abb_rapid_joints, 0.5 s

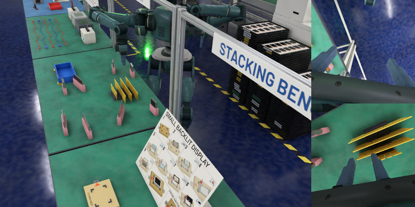R joints 122 57 -116 109 -72 87 -62, 423 -268 193, -1 1 -100, 94 35 -1, 36. L joints 125 37 -97 103 -59 98 -113, 395 133 312, 0 0 -100, 0 100 0, 110. Torso joints 347. Base. Camera 2016 112 960, -83 -9 -55, -12 99 0
T_ROB_R: MoveAbsJ [122.5,56.9,-115.8,109.2,-72.5,86.7,-62.5], vmax, fine, tool0;
T_ROB_R: g_MoveTo 35.6;
T_ROB_L: MoveAbsJ [125.2,36.7,-96.6,103.4,-59.3,97.7,-112.8], vmax, fine, tool0;
T_ROB_L: g_MoveTo 110.0;
Set_torso [346.6];
Set_base [0.0,0.0,0.0];

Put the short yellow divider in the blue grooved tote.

T_ROB_R: MoveAbsJ [119.2,51.7,-119.8,96.5,-72.6,82.2,-33.0], vmax, fine, tool0;
T_ROB_L: MoveAbsJ [125.3,36.7,-96.5,103.3,-59.2,97.8,-112.9], vmax, fine, tool0;
Set_torso [345.2];
Set_base [-0.2,0.2,0.0];
